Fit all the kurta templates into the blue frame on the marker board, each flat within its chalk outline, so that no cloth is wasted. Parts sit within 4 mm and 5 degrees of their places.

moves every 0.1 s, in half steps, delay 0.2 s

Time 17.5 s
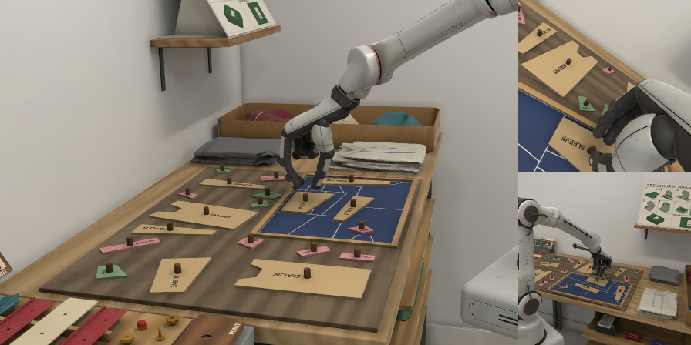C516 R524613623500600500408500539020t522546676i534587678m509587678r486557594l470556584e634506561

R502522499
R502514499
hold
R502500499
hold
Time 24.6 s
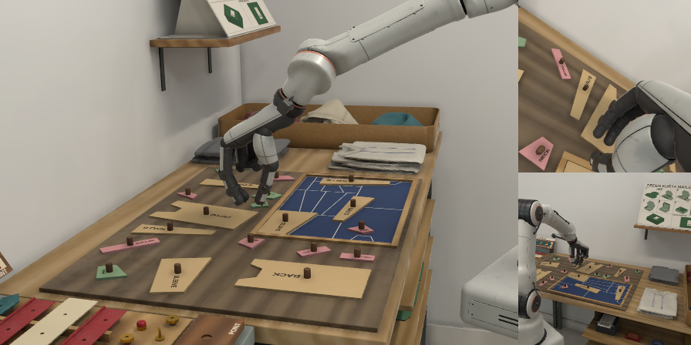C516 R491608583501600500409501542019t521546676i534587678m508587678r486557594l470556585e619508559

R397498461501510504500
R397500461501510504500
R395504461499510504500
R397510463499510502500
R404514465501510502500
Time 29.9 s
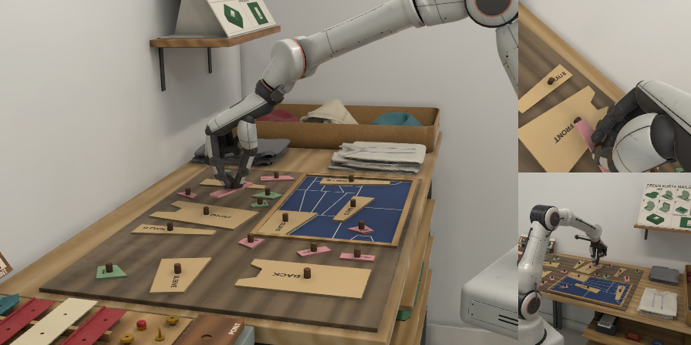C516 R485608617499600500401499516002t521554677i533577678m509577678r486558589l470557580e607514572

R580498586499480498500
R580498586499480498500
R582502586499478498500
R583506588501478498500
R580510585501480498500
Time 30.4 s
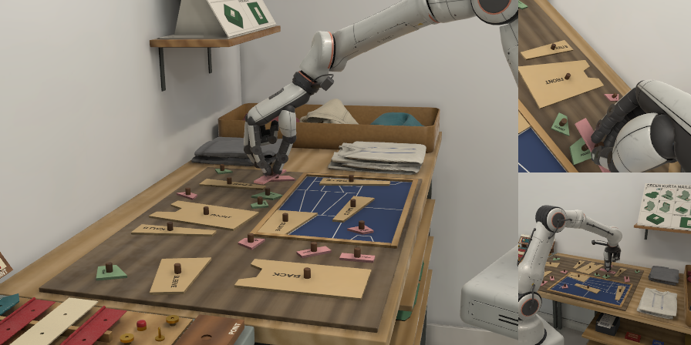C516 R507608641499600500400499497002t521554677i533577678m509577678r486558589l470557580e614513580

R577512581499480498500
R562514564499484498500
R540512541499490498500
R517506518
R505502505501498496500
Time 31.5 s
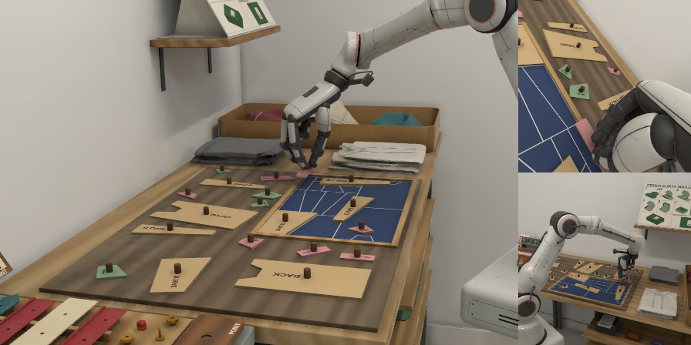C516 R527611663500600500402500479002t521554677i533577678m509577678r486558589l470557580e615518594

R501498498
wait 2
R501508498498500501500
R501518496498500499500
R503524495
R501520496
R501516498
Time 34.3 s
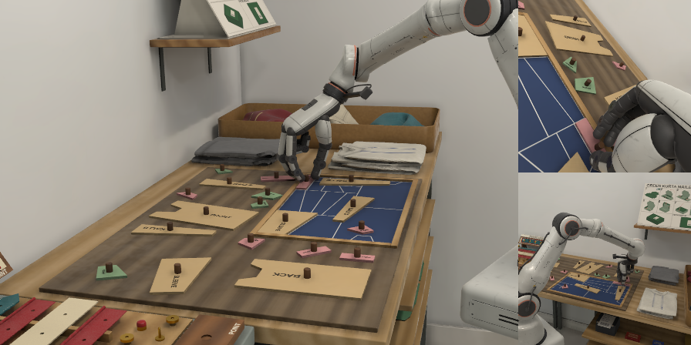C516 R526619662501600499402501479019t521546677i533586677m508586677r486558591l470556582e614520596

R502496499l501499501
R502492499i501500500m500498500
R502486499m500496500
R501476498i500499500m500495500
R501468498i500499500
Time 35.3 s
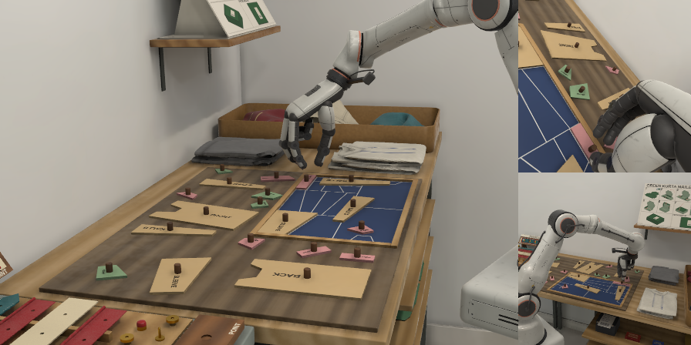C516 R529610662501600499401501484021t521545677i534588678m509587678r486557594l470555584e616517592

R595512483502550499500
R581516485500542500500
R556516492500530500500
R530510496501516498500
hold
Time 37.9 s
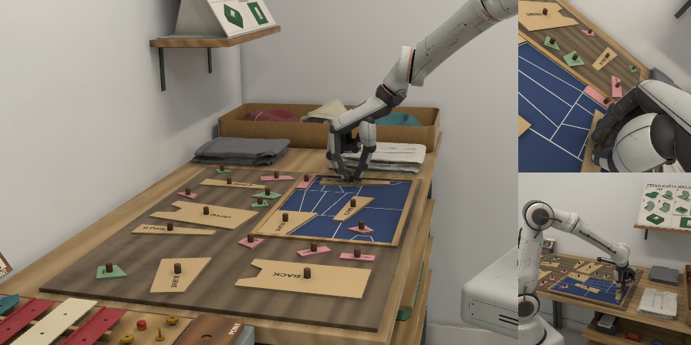C516 R553619658500600500404500529005t521553677i534579679m509579678r486557594l470555584e632507573

R501464498t500504498r500500497l500501497
R497454495500494500500i499500499r500500496
R487454489500484500500m499499499r500500496l500500497
R474466478500468500500
R465482468498456501500
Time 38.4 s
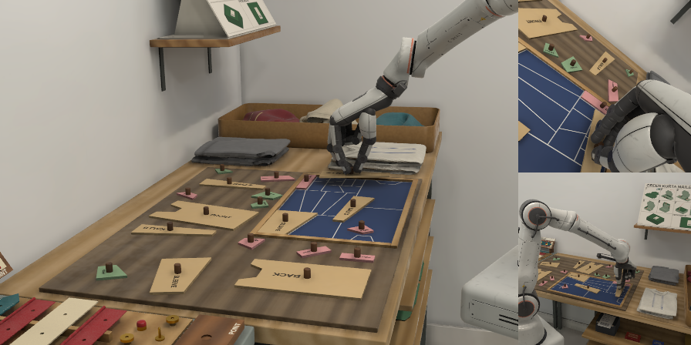C516 R553613658500600500404500528002t521554677i534577678m509578678r486557591l470556582e633507571

R459492463498448501500
R454496460498446501500
R454500458498446501500
R456500460498446501500
R457500462498444501500
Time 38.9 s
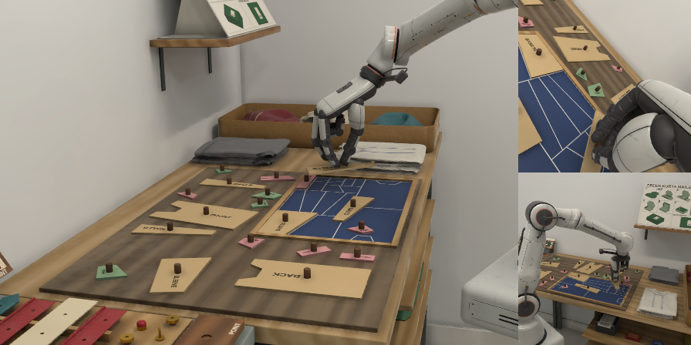C516 R543607649500600501401500488002t521555676i534578678m508578678r486557588l470556580e629508576

R454500460498444501500
R454500460498446501500
R454500458498446501500
R454504460498446499500
R456508460498446499500
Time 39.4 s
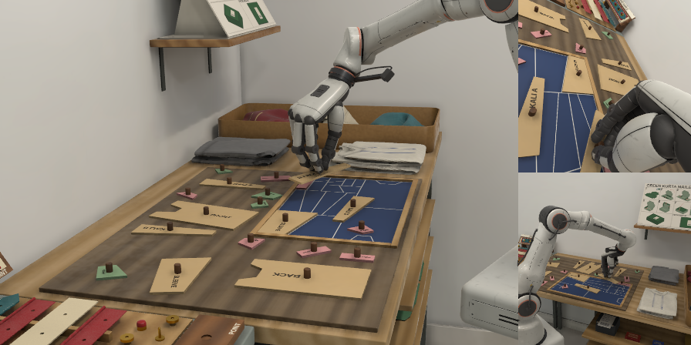C516 R531607639500600501420500440002t521555676i534578678m508578678r486557588l470556580e618514585

R457512462498448501500
R460512465500452500500
R470512471500464500500
R483508482498478501500
R494504493498490501500
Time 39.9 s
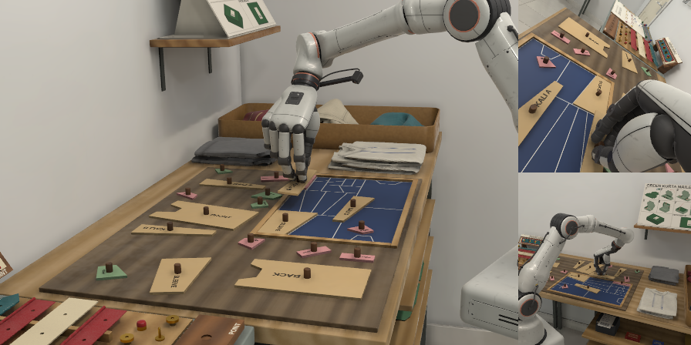C516 R519610628500600500458500409002t521555676i534578678m508578678r486557588l470556580e603523592

hold
hold
hold
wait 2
R504498501
hold
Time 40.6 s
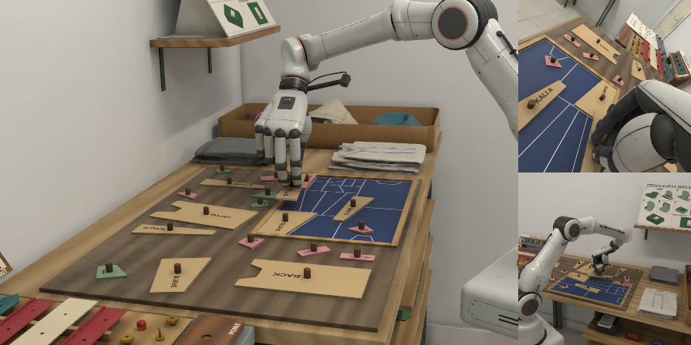C516 R517611626500600500468500405002t521555676i534578678m508578678r486557588l470556580e599525593

hold
hold
R502508499498498499500
R502520501496496499500
R503524503
R502520501498498501500
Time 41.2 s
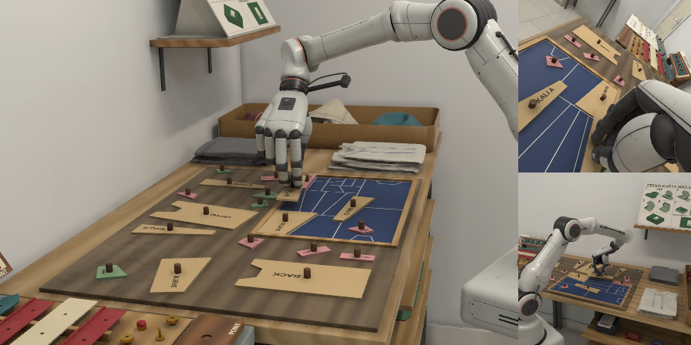C516 R517613626500600499469499405002t521555676i534578678m508578678r486557588l470556580e599526593

R502516499
R502514499
R502508499
R502504499
R502502499
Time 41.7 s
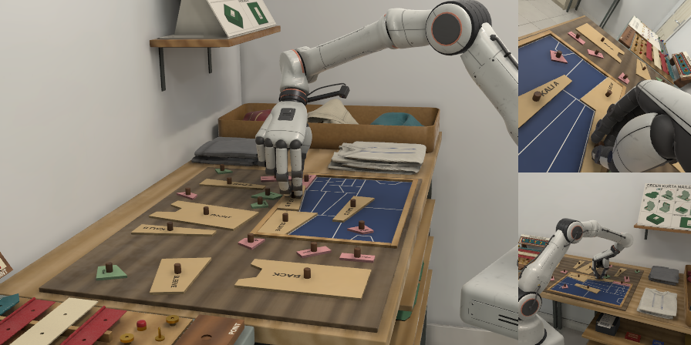C516 R517618626500600497470497405002t521555676i534578678m508578678r486557588l470556580e597528595

R500502500
R500502500
hold
R502500499
hold
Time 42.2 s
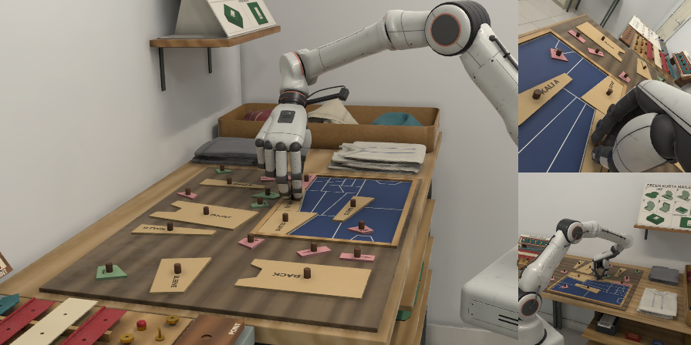C516 R517619626500600497470497405002t521555676i534578678m508578678r486557588l470556580e597528596

hold
Rt501501500m501500500
R502498499t500497500i500503500m500504500r499500502l501500502
Rt500493500i500508500m500508500r500500503
Rt500492500i500509500m500509500r500500503l500500503
Rt500493500r500500503l500500503
Rt500495500r500500503
Rt500496500
hold
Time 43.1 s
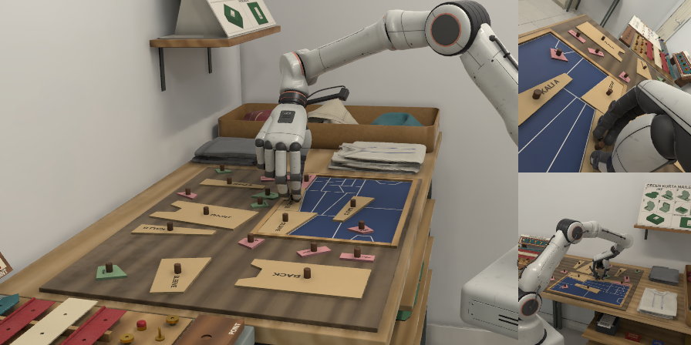C516 R517619626500600497470497405019t521547676i534587678m509587678r486557592l470556584e597528595

Rt501500500
R502496499t500501500
R502490499
R502484499
R502476499
R502470499
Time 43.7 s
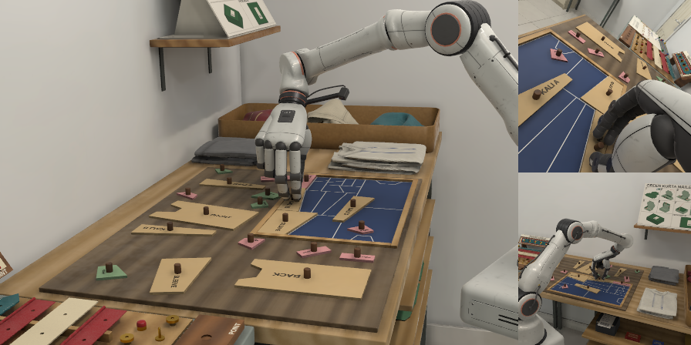C516 R517618626500600497470497405021t521545676i534587678m509587678r486557594l470556585e597528595

R497466495500502500500
R484464488500506500500
R463468470502512499500
R438478454504520499500
R419488443504526501500
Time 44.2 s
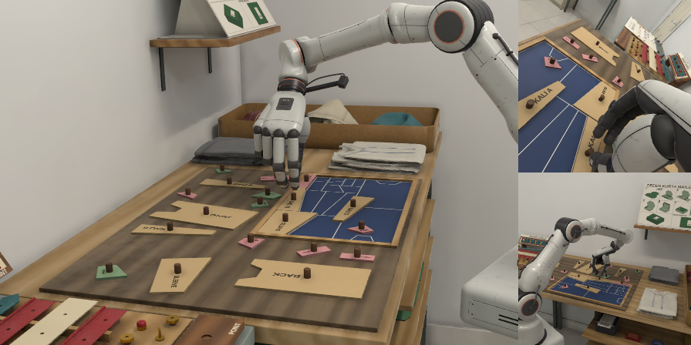C516 R515611625500600497468497405021t521545676i534587678m509587678r486557594l470556585e598527594

R412494438502530501500
R412498438501530504500
R412498438501530504500
R409496435501530504500
R412496438502530506500
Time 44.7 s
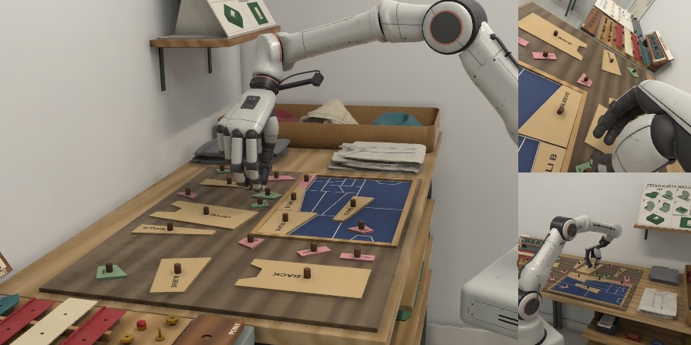C516 R494608611502600499447501415021t521545676i534587678m509588678r486557594l470556585e593527587

R412500438502530506500
R412504438500530506500
R412512438499530504500
R412516440501530504500
R427516451502524506500
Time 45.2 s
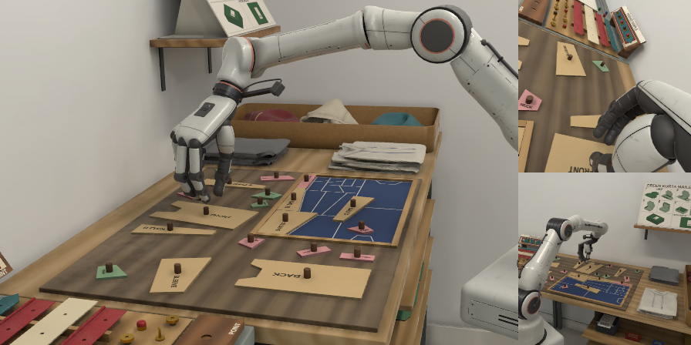C516 R470609594502600500426501433021t521545676i534587678m509588678r486557594l470556585e585530580

R452512467502516506500
R477506483501510504500
R492502492499504504500
hold
hold
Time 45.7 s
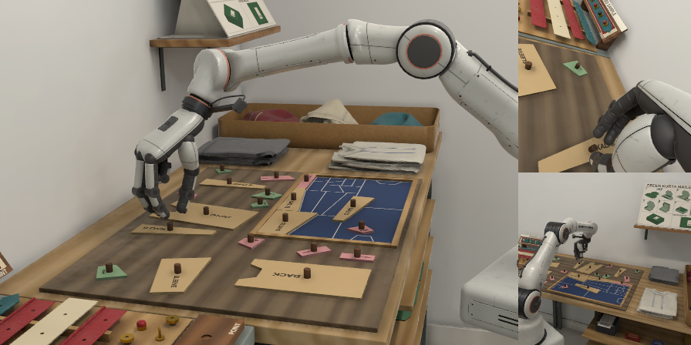C516 R453613582502600500414501449021t521545676i534587678m509588678r486557594l470556585e577536575

R502498501
hold
hold
R502498501
hold
R502498501
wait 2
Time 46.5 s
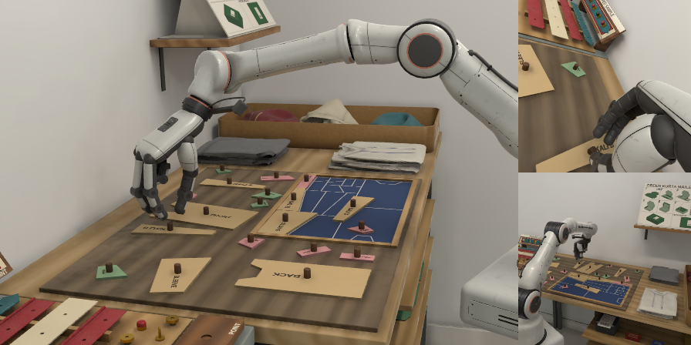C516 R453613582500600500414500449021t521545676i534587678m509588678r486557594l470556585e578535575

R502504501
R504512501
R504522501
R502524499
R502518499
R502512499
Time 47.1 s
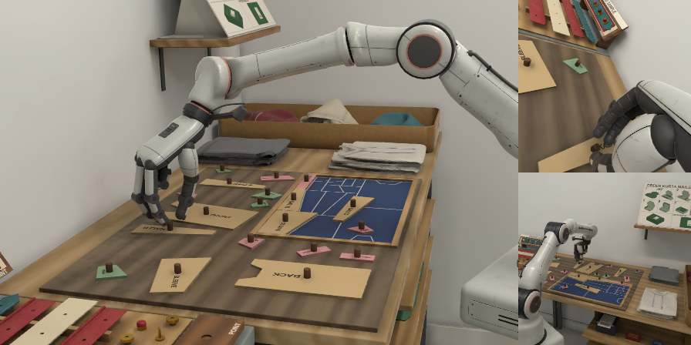C516 R453616582500600500414500449021t521545676i534587678m509588678r486557594l470556585e577536575

hold
hold
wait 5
R504496499
hold
hold
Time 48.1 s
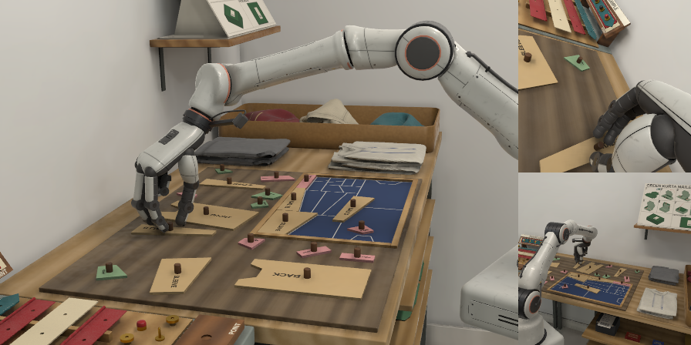C516 R453619582500600500414500449021t521545676i534587678m509588678r486557594l470556585e577536575

hold
Rt500504500i500494500m500495500
hold
Ri500494500m500495500
Rt500503500i500494499m500495500
Rt500503500i500494500m500495500
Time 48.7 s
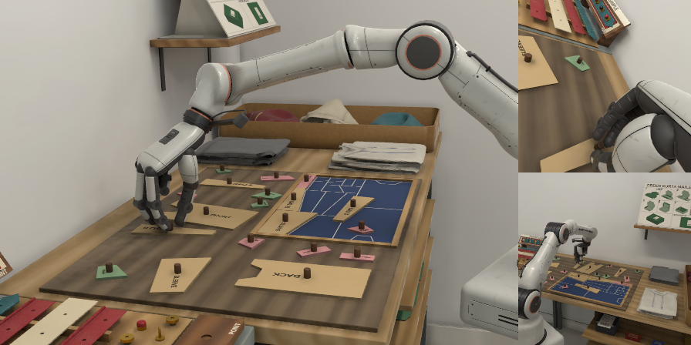C516 R453619582500600500414500449013t521549676i534582678m509583678r486557594l470556585e577536575

Rt500503500i500494500m500495500
Rt500504500i500495500m500495500
Rm500495500
Rt500502499m500499499r500500499l500500499
R502498499i499499499r500500497l501500497
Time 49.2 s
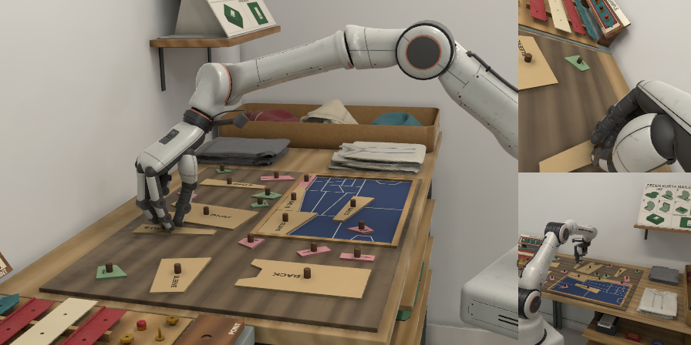C516 R453619582500600500414500449003t521552677i534575678m509577678r486557594l470556585e577536575

R502488499r500500496l501500496
R502470499t500504499i499498499m500498499r500500496
R509454504500504500500
R521450511500510500500
R541458524500522500500t501503500r499501499l500501499
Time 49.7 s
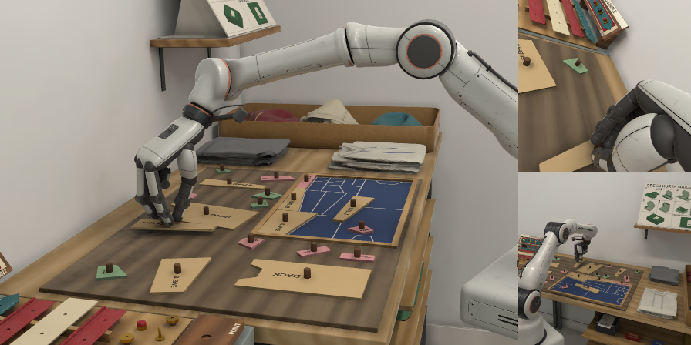C516 R453615582500600500414500449002t521552676i534575678m509577678r486557590l470556581e577536575

R566472539500538500500
R582484547500548500500
R589492549502552499500
R592498552501554498500
R595500554501556498500
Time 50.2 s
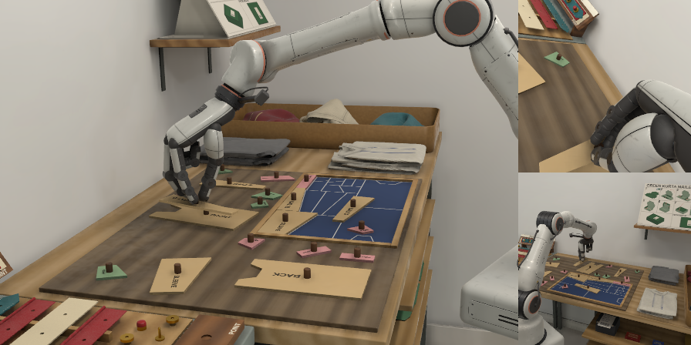C516 R468607591499600499402499478002t521552677i534575678m509577678r486558588l470557580e593521572

R593498554501554498500
R595498556501556498500
R593498554501556498500
R595498554503556497500
R593500554503554497500
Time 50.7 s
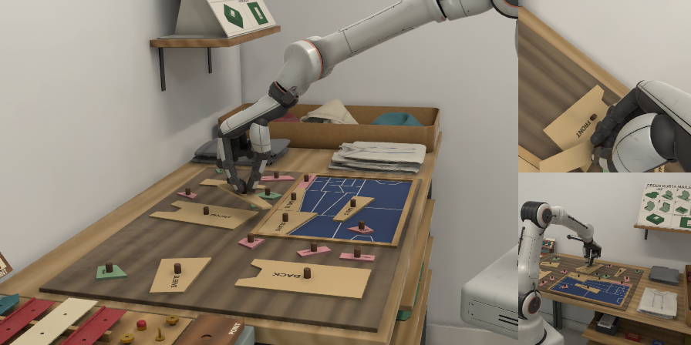C516 R493608606499600498405500530002t521552677i534575678m509577678r486558588l470557580e615510566

R593504556503556497500
R591508557501556496500
R589510555501554496500
R577512548503546495500
R552510532503530497500
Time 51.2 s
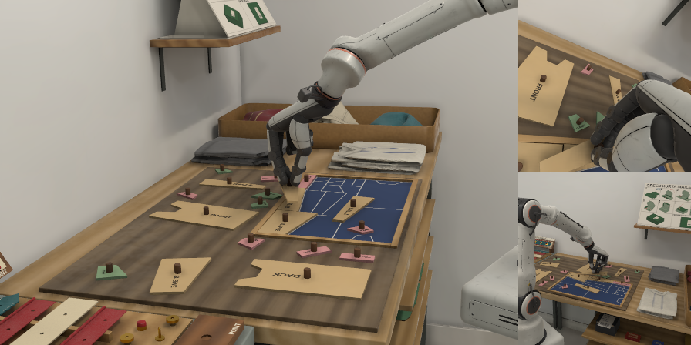C516 R517609621498600498432500574002t521552677i534575678m509577678r486558588l470557580e631506561

R530506519503518497500
R514504507501508496500
R502500501
hold
hold
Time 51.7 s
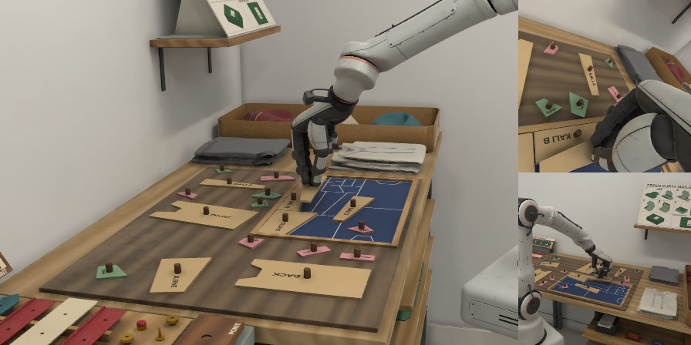C516 R527611627499600499449500586002t521552677i534575678m509577678r486558588l470557580e634505559

hold
hold
R502500499
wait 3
R501510504496500499500
R502520506491500498500
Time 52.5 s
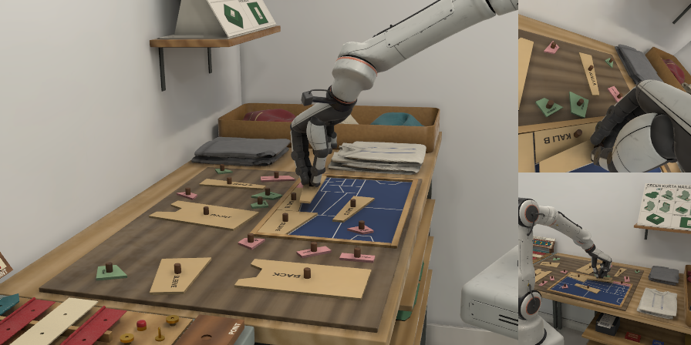C516 R527611627500600500449500586002t521552677i534575678m509577678r486558588l470557580e634505559

R502524506491500498500
R503520503
R502516501498500501500
R502512499
R502508499
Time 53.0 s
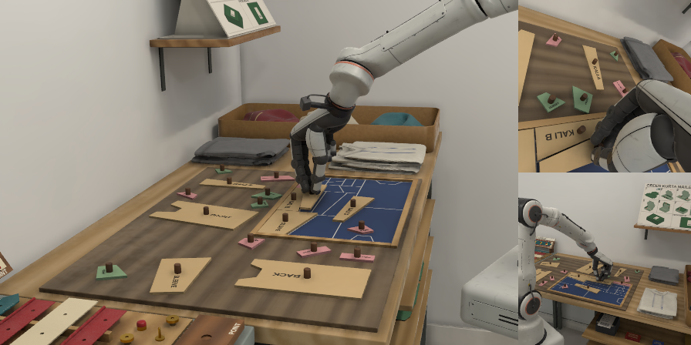C516 R527617628502600494449506586002t521552677i534575678m509577678r486558588l470557580e631506561

R502506499
R500504500500502500500
R498504501
hold
hold
